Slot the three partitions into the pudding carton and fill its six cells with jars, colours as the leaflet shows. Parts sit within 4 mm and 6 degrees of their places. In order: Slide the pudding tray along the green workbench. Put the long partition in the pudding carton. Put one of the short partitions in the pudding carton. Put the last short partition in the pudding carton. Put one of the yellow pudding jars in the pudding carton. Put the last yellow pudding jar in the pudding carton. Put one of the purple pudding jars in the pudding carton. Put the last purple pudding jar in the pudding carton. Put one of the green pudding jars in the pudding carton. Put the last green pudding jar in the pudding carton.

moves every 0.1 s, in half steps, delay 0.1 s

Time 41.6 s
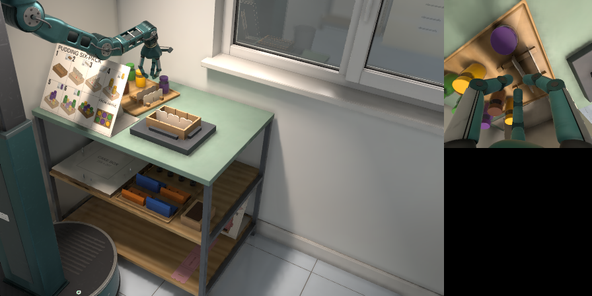C534 R435721719496600494487494401022t500481652i516509652m483510652e396662651

R497526499
R497540499
R498548501501500502500
R500550500
R500544500t500502500i499499500m502499500
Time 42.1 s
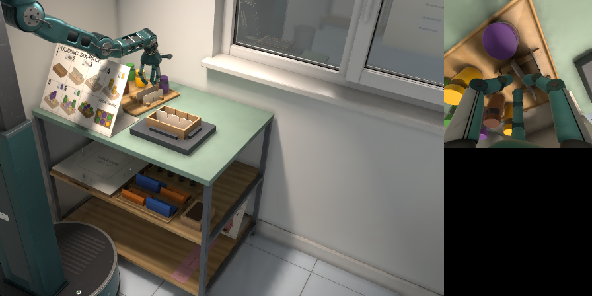C534 R434730719495600494487494401022t500481652i516509652m483510652e396662651

R500532500t500504500i497498500m504498500
R500520500i497498501m504498500
Rt500504501i497498501m504497500
R500502500t500504500i496498500m504497500
Rt500505500i495497500m505497500
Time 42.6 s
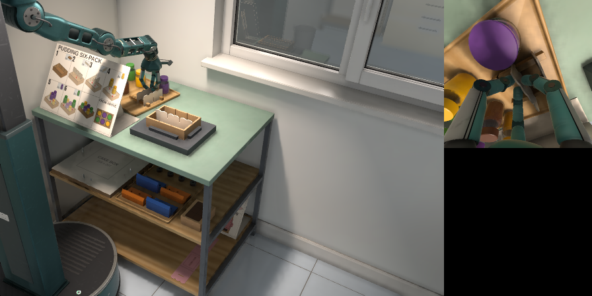C534 R434736719495600495487494401013t500486653i513508653m488507653e398658653

Rt500505500i495497500m505497500
Rt500505500i495497500m505497500
Rt500505500i500500499m501500499
Rt500502499i496498498m503498498
Rt500506496i489494494m510494494
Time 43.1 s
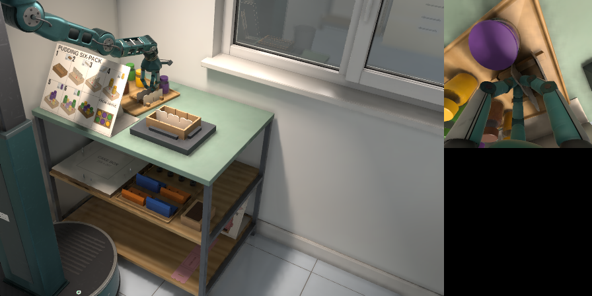C534 R434736719495600495487494401004t500492653i511506654m492505653e397658653

R500498500t500511493i481489489m516491490
R500486500t500515491i478487485m520489486
R500472500t500514492i479488486m519489487
R503456497
R508446492498498501500
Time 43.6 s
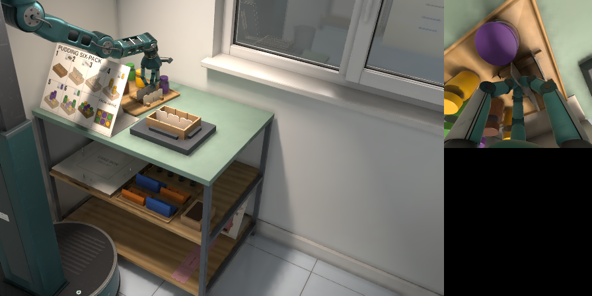C534 R434732719495600495487494401000t500493652i509505653m494503652e397661652

R518438481497498503500
R528436468495496504500
R538444451495496504500
R546452435496496502500
R549464422500494500500
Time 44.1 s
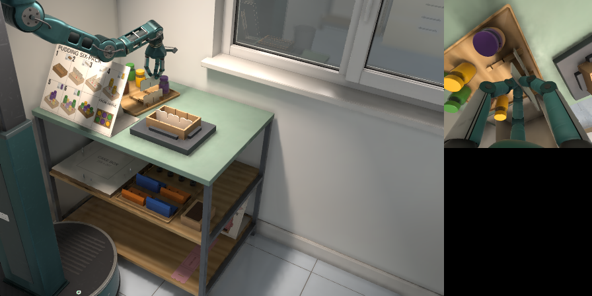C534 R441716710493599492490492401000t500493652i509505653m494503652e400663648

R551470417502494499500
R553476412502494499500
R554478414
R553482412502496499500
R553482412502494499500
